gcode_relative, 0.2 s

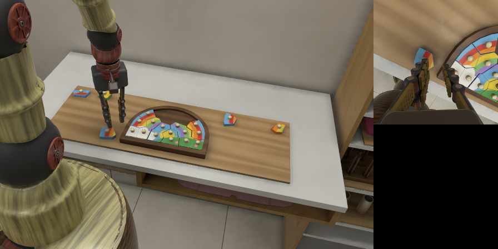R 432 108 81, 0 -2 -100, 70 -72 1, 27. Base. Camera -235 -397 792, 69 28 -67, 42 -91 5

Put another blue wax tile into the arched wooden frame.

G91 G1 X-9.0 Y16.5 Z-10.0 A0.1 B-0.2 C-3.7 S26.6
